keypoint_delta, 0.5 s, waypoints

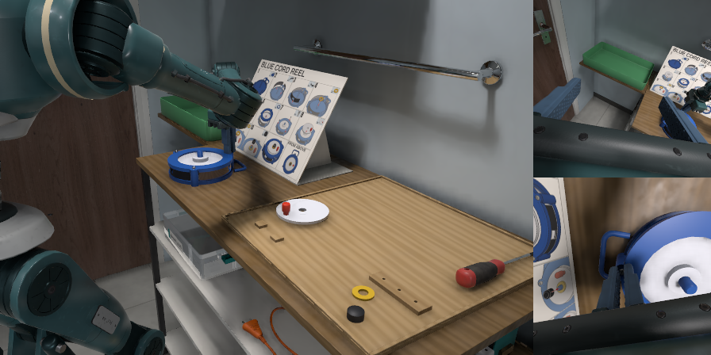R -105 401 1206, 1 100 1, -64 2 -77, 8. L -593 41 1247, 58 38 72, 78 1 -63, 110. Base. Camera 459, 0 38 93, 100 0 0

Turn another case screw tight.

R499501500511500511491500489 L500500500 B500500500
